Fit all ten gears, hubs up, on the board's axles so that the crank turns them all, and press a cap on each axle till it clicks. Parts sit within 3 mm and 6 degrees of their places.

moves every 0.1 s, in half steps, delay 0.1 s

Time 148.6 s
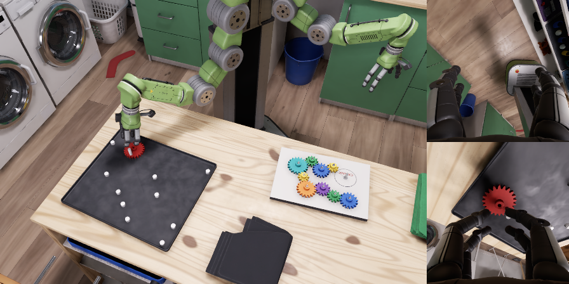C551 R405767476476597492531500405026t518479647i518521646m482521647r482479646e475747518 L662762538500600500414500450126t518574647i518426647m482426647r482574647e602726578

R491510495500528502500
R494526499500520502500
R498538500
R500538502498502500500
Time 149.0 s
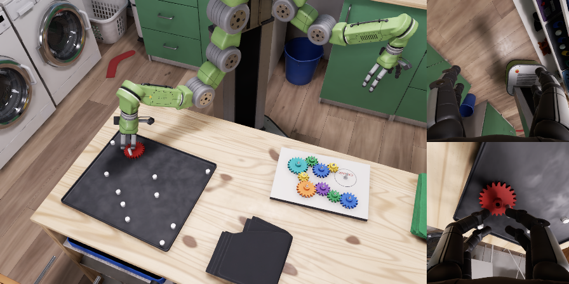C551 R403771475474597497514501401026t518479647i518521646m482521647r482479646e474747516 L662762538500600500414500450126t518574647i518426647m482426647r482574647e602726578

R500530502498500500500t500504500i500498500m500497500r500502500
R500522502t500506500i500496500m500495500r500504500
R500516502i500496500m500495500r500504500
Rt500501500i500499500m500499500r500501500
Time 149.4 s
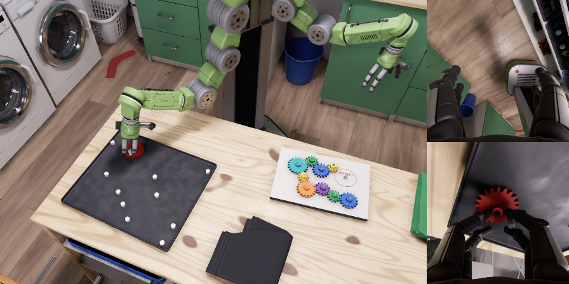C551 R403777475474597497513500401019t518483647i518518646m482518647r482482646e476750517 L662762538500600500414500450126t518574647i518426647m482426647r482574647e602726578

Rt500504498i500495498m500495498r500505498
Rt500505498i500493498m500494498r500506498
hold
hold
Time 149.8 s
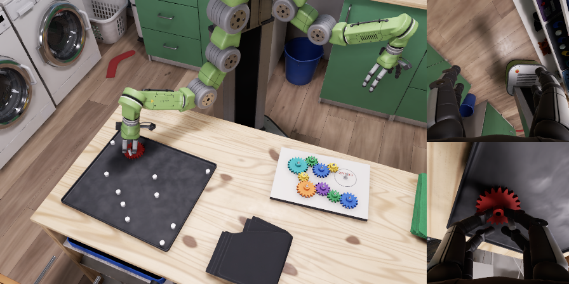C551 R403778475474597497514500401016t518485646i518517646m482513645r482487645e476750518 L662762538500600500414500450126t518574647i518426647m482426647r482574647e602726578

hold
R500496502
R500490502
R500482502t500503499i500495498m500501500r500499500
R500468502
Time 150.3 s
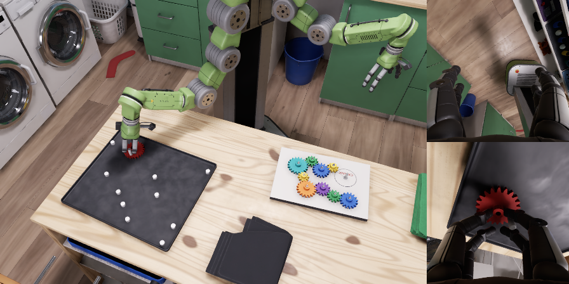C551 R403777475474597497513500401016t518485646i518517646m482511645r482489644e476750518 L662762538500600500414500450126t518574647i518426647m482426647r482574647e602726578

R502454502
R514438498500496500500i500496499
R527430493500490500500
R549440488500484500500
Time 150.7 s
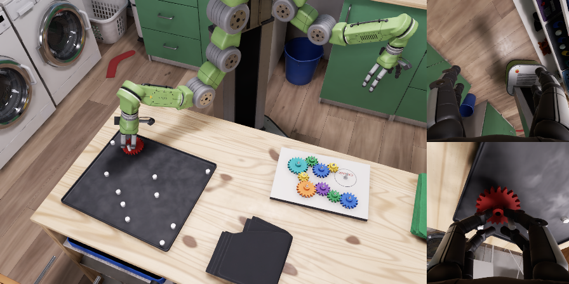C551 R404769475474597496515500401016t518485646i518517646m482512645r482488644e474747516 L662762538500600500414500450126t518574647i518426647m482426647r482574647e602726578

R566458483500478500500
R578476479500474500500
R579486477502472498500t500504499i500494498m500499500
R581494474502470498500r500501500
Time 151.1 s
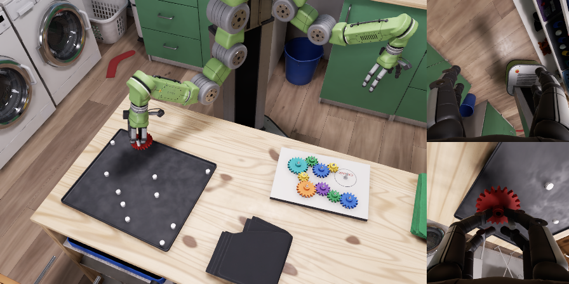C551 R417759471474596492529500404016t518485646i518517646m482512645r482488644e480744517 L662762538500600500414500450126t518574647i518426647m482426647r482574647e602726578

R578498471500470498500i500493498m500498500
R578500469500470498500t500505499r500502500
R575500465500472498500
R575500461500472500500i500494498r500501500
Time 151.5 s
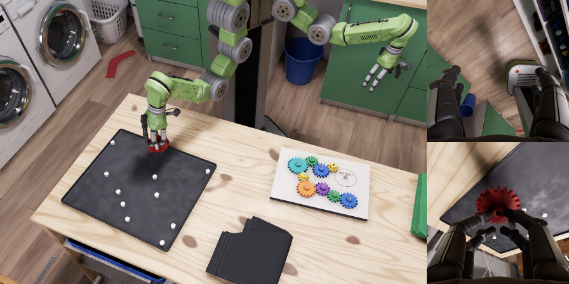C551 R433759465477597488548500412016t518485647i518517646m482510645r482489644e488743520 L662762538500600500414500450126t518574647i518426647m482426647r482574647e602726578

R572500460500472500500i500493498
R572500460500472498500t500504498i500494498m500501500r500499500
R572498460500472498500i500495498
R573498462500474498500
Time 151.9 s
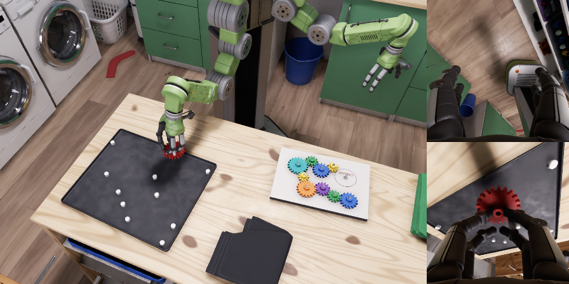C551 R448759457479597484564501423016t518485647i518517646m482510645r482489644e493743520 L662762538500600500414500450126t518574647i518426647m482426647r482574647e602726578

R575500463498474498500
R575500465498476498500t500503499m500501500
R576498469500476498500
R577498473500476498500
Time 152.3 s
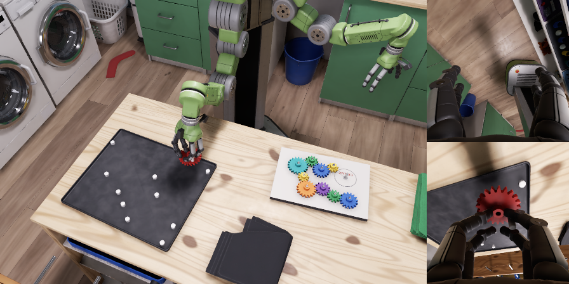C551 R464759448483597480577501436016t518485647i518517646m482511645r482489644e497743519 L662762538500600500414500450126t518574647i518426647m482426647r482574647e602726578

R579498477500476498500
R582498478500476498500
R582498482500476500500
R583498488498476500500
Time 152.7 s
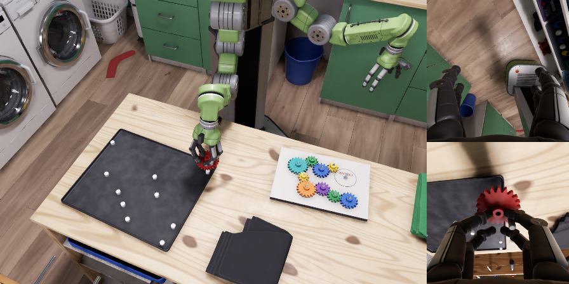C551 R480759443487597478587501450016t518485647i518517646m482512645r482489644e500743518 L662762538500600500414500450126t518574647i518426647m482426647r482574647e602726578

R582498493498476498500
R582498495500476498500
R583498497500476498500
R583498500500474498500
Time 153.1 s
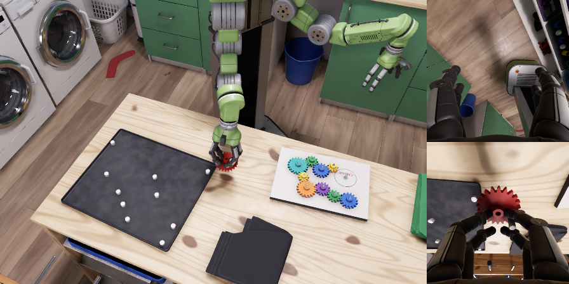C551 R498759440490597476594501466016t518485647i518517646m482512645r482489644e504743518 L662762538500600500414500450126t518574647i518426647m482426647r482574647e602726578

R582500505500474498500
R582498507500474498500
R584498508500474498500
R584498508500472498500
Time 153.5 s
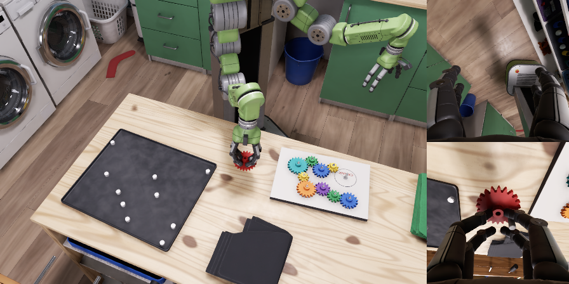C551 R515759440495597474599501483016t518485647i518517646m482512645r482489644e507743518 L662762538500600500414500450126t518574647i518426647m482426647r482574647e602726578

R582500507500470498500
R582500505500470500500
R581498501500472500500
R583498498502472498500t500504499i500494499m500499500
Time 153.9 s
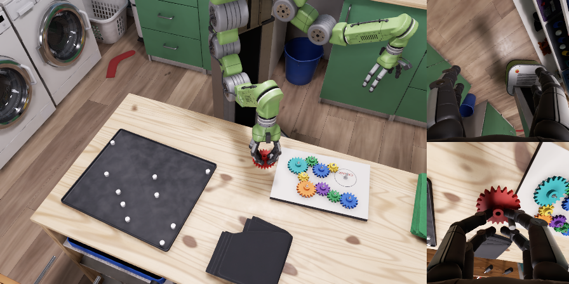C551 R533759441500597474600501504016t518485647i518517646m482512645r482489644e511743517 L662762538500600500414500450126t518574647i518426647m482426647r482574647e602726578

R582498495502472498500t500505498r500501500
R582498491500472498500i500493498m500498500
R581498489500472498500
R581498487500472498500r500501500
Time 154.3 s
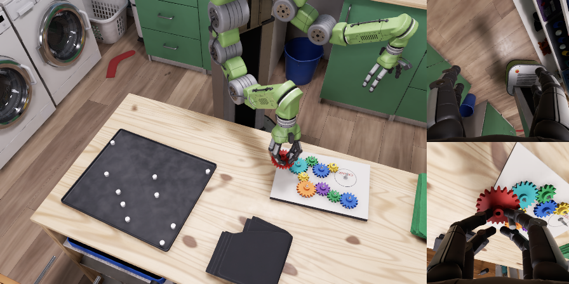C551 R550759440505597475597501523016t518485647i518517647m482511645r482489644e517742511 L662762538500600500414500450126t518574647i518426647m482426647r482574647e602726578

R581496487500472498500
R581496487500472498500
R581496487498472498500
R581498485498472498500
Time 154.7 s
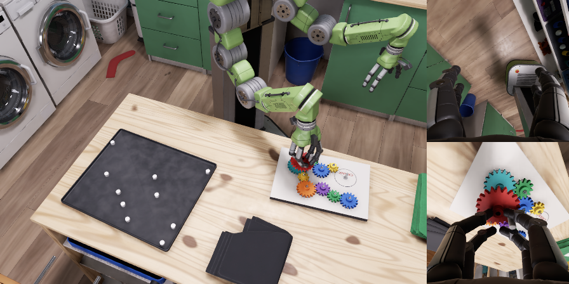C551 R568759437510597477591500542016t518485647i518517646m482510645r482490644e526740505 L662762538500600500414500450126t518574647i518426647m482426647r482574647e602726578

R581498485500472498500
R581498485500472498500
R581498485500472498500
R579500485500474498500
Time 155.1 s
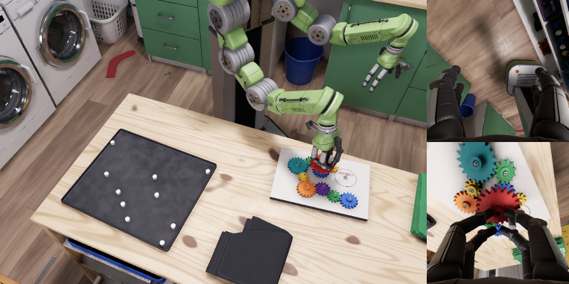C551 R585759434514597480580500560016t518485647i518517646m482510645r482490644e535737499 L662762538500600500414500450126t518574647i518426647m482426647r482574647e602726579

R577504485497474496500
R569510487497476496500
R555514491500480498500
R534514494500488498500
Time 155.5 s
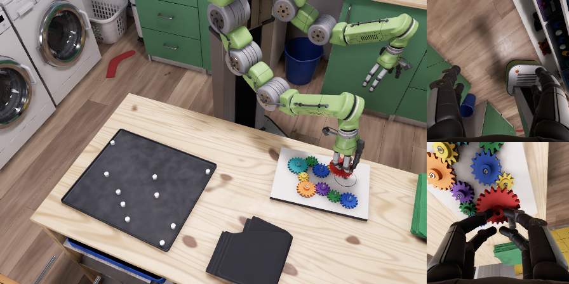C551 R602761431518597483568500573016t518485647i518517646m482510645r482490644e543732494 L662762538500600500414500450126t518574647i518426647m482426647r482574647e602726579

R516514497498494498500
hold
Rt500504499i499494498m500501500r500498500
R498498498500500498500
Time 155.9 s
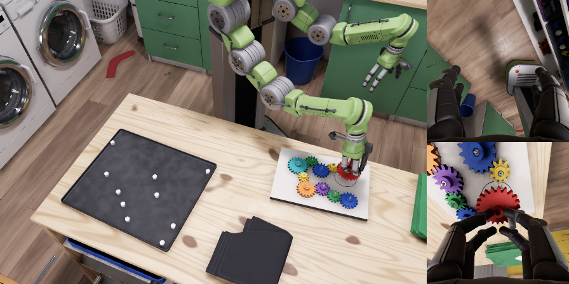C551 R607764430519597484563500577016t518485647i518517646m482510645r482490644e546730493 L662762538500600500414500450126t518574647i518426647m482426647r482574647e602726579

hold
hold
hold
R496498503
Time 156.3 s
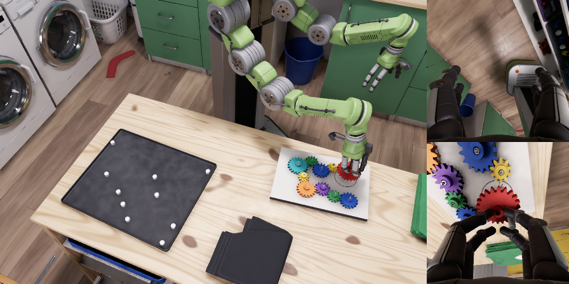C551 R607764430520597484563500577016t518485647i518517646m482510645r482488644e545730493 L662762538500600500414500450126t518574647i518426647m482426647r482574647e602726579

hold
R496502501500502500500
R496508499500506500500
R496512501
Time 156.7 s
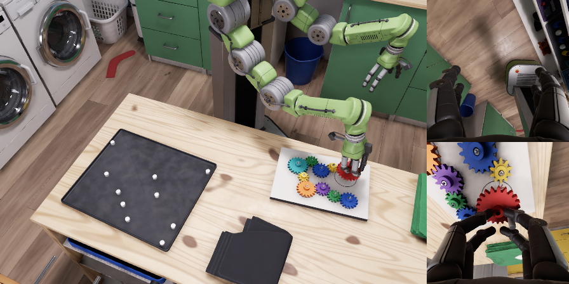C551 R607764430520597483564500577016t518485647i518517646m482511645r482488644e545731493 L662762538500600500414500450126t518574647i518426647m482426647r482574647e602726579

R498516500
R498520500
R498522502
R498522502
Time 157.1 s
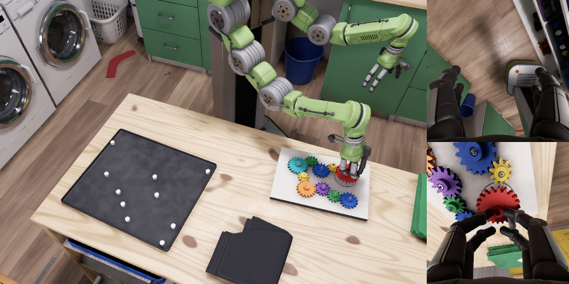C551 R607767429519597483565500576016t518485647i518517646m482511645r482488644e545732493 L662762538500600500414500450126t518574647i518426647m482426647r482574647e602726579

R496522503
R496522501
R498518500
R498510500
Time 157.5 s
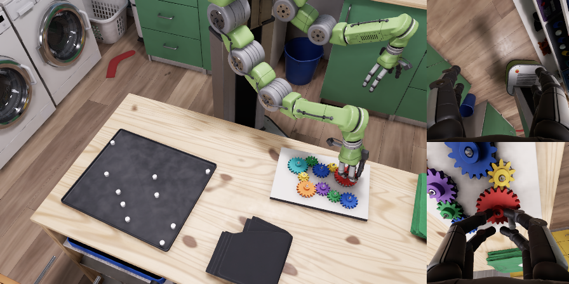C551 R607772430519597483565500576016t518485647i518517646m482511645r482488644e544734494 L662762538500600500414500450126t518574647i518426647m482426647r482574647e602726579

hold
hold
R498500502t500503499i499496499
R498496502t500501500i500499500
Rt500499500i500501500
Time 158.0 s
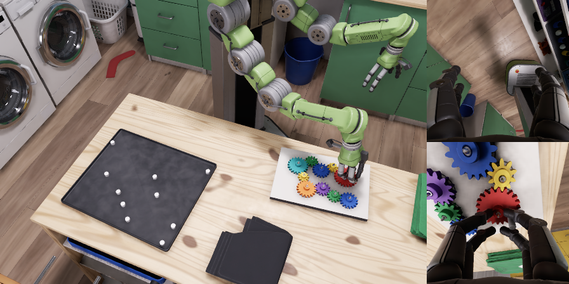C551 R607773430520597483565500576016t518485647i518517646m482511645r482488644e544734494 L662762538500600500414500450126t518574647i518426647m482426647r482574647e602726579

R498492500t500499500i500501500m500502500r500498500
R498480500t500498500i500502500m500503500r500497500
R496466501t500498500i500502500m500503500r500497500
R486448502t500498500r500499500
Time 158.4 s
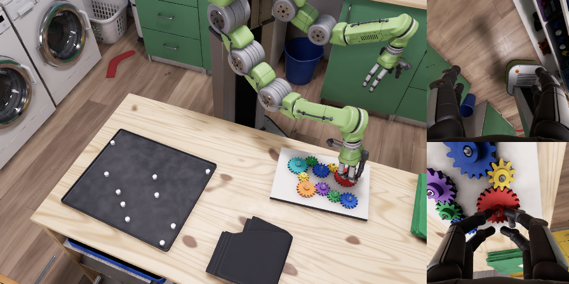C551 R607772430520597483565500576019t518483647i518519647m482512645r482487644e544734494 L662762538500600500414500450126t518574647i518426647m482426647r482574647e602726579

R468436505t500498500m500503501r500499501
R439444510500498500500i500499499m500504501r500497501
R409462513i500499500r500497502
R391482514502498502500t500500499m500503501r500497501
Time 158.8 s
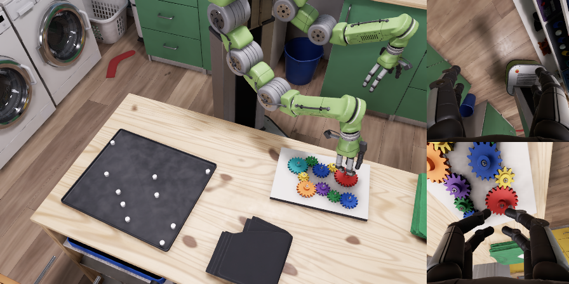C551 R601761430520596483565500576023t518481647i518520647m482515645r482484645e542733494 L662762538500600500414500450126t518574647i518426647m482426647r482574647e602726579

R387492515502496502500
R387500515m500502501
R387500515
R387500517500498502500
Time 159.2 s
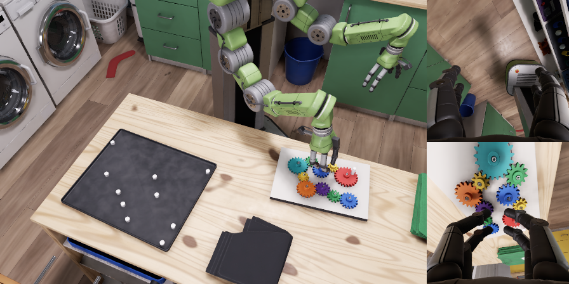C551 R578758433521596483563500577022t518481646i518519647m482518646r482482646e529738499 L662762538500600500414500450126t518574647i518426647m482426647r482574647e602726578

R387500517500496502500
R387502515
R387502515502498502500
R387500515502498502500
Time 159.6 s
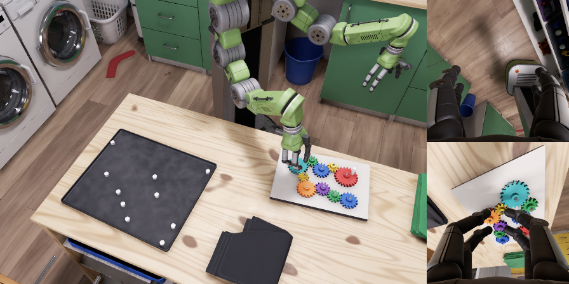C551 R556758436521596483562500578022t518481646i518519647m482519647r482482646e517740506 L662762538500600500414500450126t518574647i518426647m482426647r482574647e602726578

R387500515502496502500
R387500515
R387502513500498502500
R386502511500498502500
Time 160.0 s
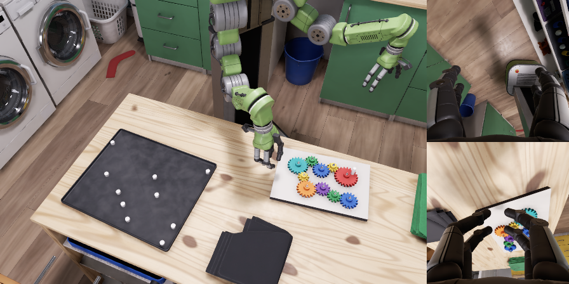C551 R533758439521596484560500580022t518481646i518519647m482519647r482482646e508739513 L662762538500600500414500450126t518574647i518426647m482426647r482574647e602726578

R386502509500496502500
R388500506
R388500508500498502500
R387504513500498502500
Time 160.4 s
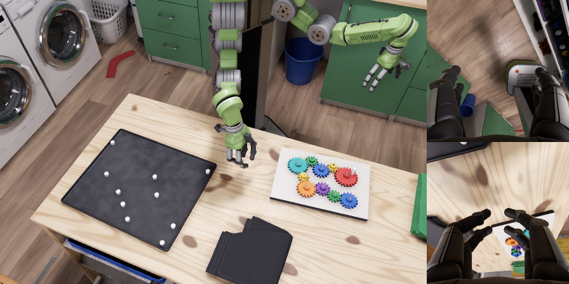C551 R510758441521596485559500581022t518481646i518519647m482519647r482482646e502736517 L662762538500600500414500450126t518574647i518426647m482426647r482574647e602726578

R390512520500498502500
R401526524500498502500
R417540526
R442550520500498502500
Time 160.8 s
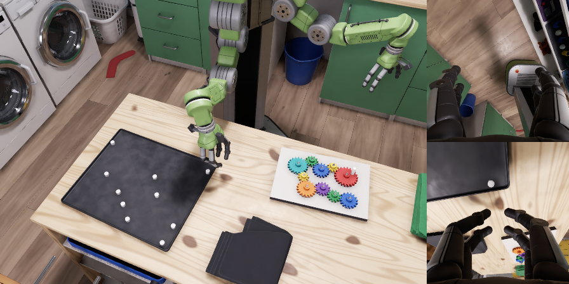C551 R488761444522596485558500582022t518481646i518519647m482519647r482482646e497734519 L662762538500600500414500450126t518574647i518426647m482426647r482574647e602726578

R465548512
R485538507
R494524503
R498512502
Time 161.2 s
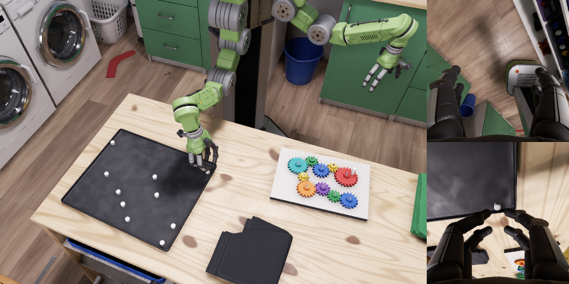C551 R480770447521597486557500582022t518481646i518519647m482519647r482482646e496739520 L662762538500600500414500450126t518574647i518426647m482426647r482574647e602726578

hold
hold
hold
hold
R511512494
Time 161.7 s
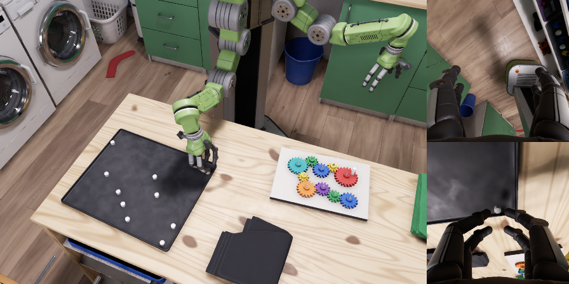C551 R479772447521597485557500582022t518481646i518519647m482519647r482482646e496740521 L662762538500600500414500450126t518574647i518426647m482426647r482574647e602726578

R520524487
R520532489
R509530494t500502500i500497500m500497500r500502500
R504524501t500504500i500495500m500495500r500504500
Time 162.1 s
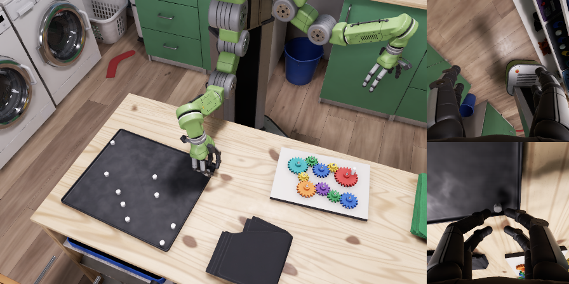C551 R482776444521597486557500582022t518481646i518519647m482519647r482482646e497743520 L662762538500600500414500450126t518574647i518426647m482426647r482574647e602726578

R500516502t500504500i500495500m500495500
R500508502t500504500i500496500r500504500
Rt500502500i500496499m500496499r500503500
Rr500502499
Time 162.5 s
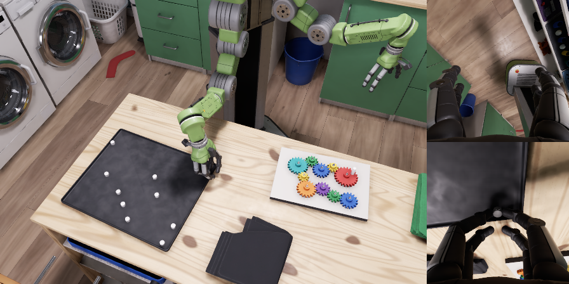C551 R483780444521597485557500582014t518485646i518515647m482514647r482485646e497745521 L662762538500600500414500450126t518574647i518426647m482426647r482574647e602726578

Rt500502499i500495499m500496499r500502499
Ri500496499
Rr500501500
R498498502
